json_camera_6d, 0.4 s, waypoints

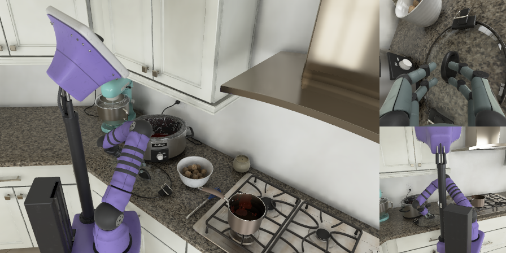R -268 225 1773, 65 57 50, -35 81 -47, 23, tips 18 -20 146, 18 19 146, -18 19 146, -18 -19 146. Camera 2159, 4 -84 -55
{"arm": {"position": [-0.268, 0.225, 1.773], "rotation": [0.673, -0.129, -0.728, -0.348, 0.814, -0.466], "gripper": 0.023, "thumb": [0.018, -0.020, 0.146], "index": [0.018, 0.019, 0.146], "middle": [-0.018, 0.019, 0.146], "ring": [-0.018, -0.019, 0.146]}}

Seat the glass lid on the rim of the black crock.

{"arm": {"position": [-0.255, 0.237, 1.783], "rotation": [0.675, -0.128, -0.727, -0.347, 0.814, -0.466], "gripper": 0.025, "thumb": [0.018, -0.020, 0.147], "index": [0.018, 0.020, 0.146], "middle": [-0.018, 0.021, 0.146], "ring": [-0.018, -0.020, 0.146]}}
